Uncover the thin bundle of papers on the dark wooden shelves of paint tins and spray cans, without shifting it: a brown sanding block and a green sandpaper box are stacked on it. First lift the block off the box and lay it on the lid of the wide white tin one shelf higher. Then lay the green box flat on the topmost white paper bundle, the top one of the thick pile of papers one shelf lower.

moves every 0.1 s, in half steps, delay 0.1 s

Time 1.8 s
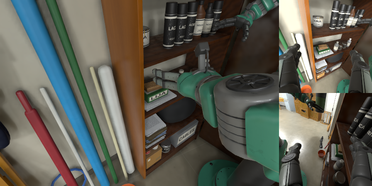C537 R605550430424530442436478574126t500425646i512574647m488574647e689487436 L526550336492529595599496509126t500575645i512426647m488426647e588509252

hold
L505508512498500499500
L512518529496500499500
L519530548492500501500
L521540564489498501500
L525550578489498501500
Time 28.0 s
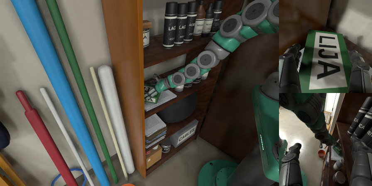C537 R605550430424530442436478574126t500425646i512574647m488574647e689487436 L505631427427558536536488592126t500575645i512426647m488426647e592539395

L501504508486496498500
L502508504486496498500
L502510501490496499500
L500508503493498499500m500501500
L500508500494498498500
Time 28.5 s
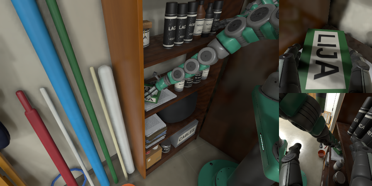C537 R605550430424530442436478574126t500425646i512574647m488574647e689487436 L505633429427562527533497594126t500575645i512426647m488425646e599544399

L500506500
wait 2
Li500503500
Li500505500
hold
Li500504499
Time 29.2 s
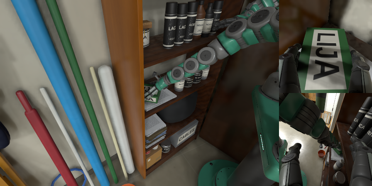C537 R605550430424530442436478573126t500425646i512574647m488574647e689487436 L506633429428564526532499595126t500576645i512432647m488425646e599544399

Li500504499
Li500504500
Li500505500
Lt500495502i500503501m500504502
Lt500486505i500510502m500511504
Lt500476506i500517503m500518505
Lt500474506i500520503m500520505
Li500521502
Li500522503
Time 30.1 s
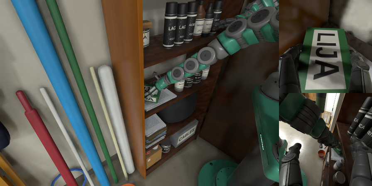C537 R605550430424530442436478574126t500425646i512574647m488574647e689487436 L506633429428564526532498595117t500569647i512436647m488432648e599544399

hold
hold
L500496497
L504488495
L511484496
L521486497m500510503
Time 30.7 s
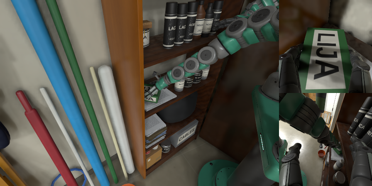C537 R605550430424530442436478573126t500425646i512574647m488574647e689487436 L506632428428564526532498595115t500569647i512438648m488435649e600542399

L527486497
L525488496
L514492499
L504496501
hold
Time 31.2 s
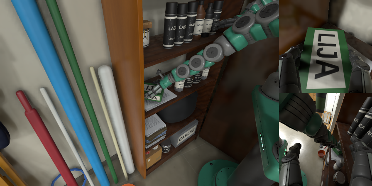C537 R605550430424530442436478573126t500425646i512574647m488574647e689487436 L511629427427564526532499595116t500569647i512438648m488435649e604540399

hold
L519498493
L542496486
L558496479
L565498475
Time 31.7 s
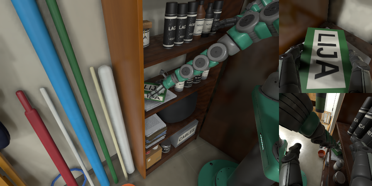C537 R605550430424530442436478573126t500425646i512574647m488574647e689487436 L517629426427564526533499595116t500569647i512438648m488435649e608538398

L558498479
L541498483
L521498494i500521502m500509502
L507498498
hold
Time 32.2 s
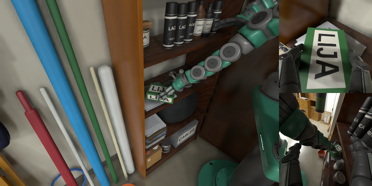C537 R605550430424530442436478573126t500425646i512574647m488574647e689487436 L527629422427564526532499595116t500569647i512438648m488435649e618536397

hold
L498500493499508502500
L493498486499518502500e450474475
L490500478498528499500e418460454
L490498475498534499500
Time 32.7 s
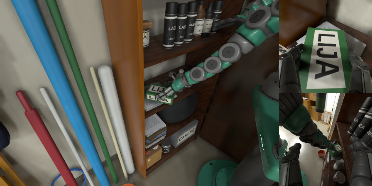C537 R605550430424530442436478574126t500425646i512574647m488574647e689487436 L526629419431564533543500590115t500569647i512438648m488435649e609531392

L491498474501538498500
L490498469501538498500
L489498467500540500500
L488496468502540501500t500479504i500522502m500507502e403484407
L491496462500540500500e409490404
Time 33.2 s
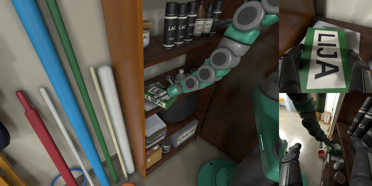C537 R605550430424530442436478574126t500425646i512574647m488574647e689487436 L524629412446564555571500570115t500569647i512438648m488435649e582524370

L491496455500538500500e413490399
L495498445500538500500e418494393
L499498435500536500500e427496393
L505498416500536500500e439496391
L511498403500534500500e452496397
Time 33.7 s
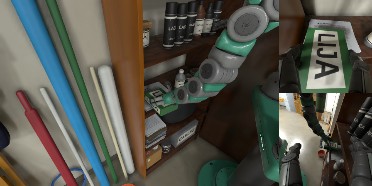C537 R605550430424530442436478574126t500425646i512574647m488574647e689487436 L524628397467564570591500542115t500569647i512438648m488435649e563522343

L513500394498534499500e463498414
L513502394498534499500
L515514398498532499500
L518532410500528497500
L522562439500520497500
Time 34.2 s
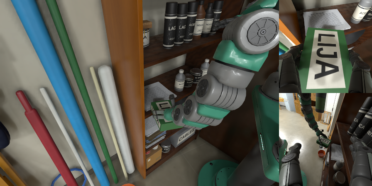C537 R605550430424530442436478574126t500425646i512574647m488574647e689487436 L529631371489564576599499515115t500569647i512438648m488435649e554525326

L519586472500510497500
L515600498
L513602506500498497500
L515602510500496497500
L515598513500496497500
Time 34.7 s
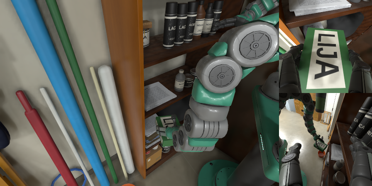C537 R605550430424530443436478574126t500425646i512574647m488574647e689487435 L533653369494564577599497511115t500569647i512438648m488435649e542543324

L513596522500492497500
L509588532498488499500
L503578545498482499500
L501568554498478499500
L499550550498478499500
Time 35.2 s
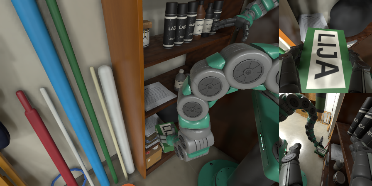C537 R605550430424530443436478574126t500425646i512574647m488574647e689487436 L535678379485564576597495523115t500569647i512438648m488435649e533572329

L500534540499482502500
L497514521499490502500
L499504507500496500500i500523502m500506502
hold
hold
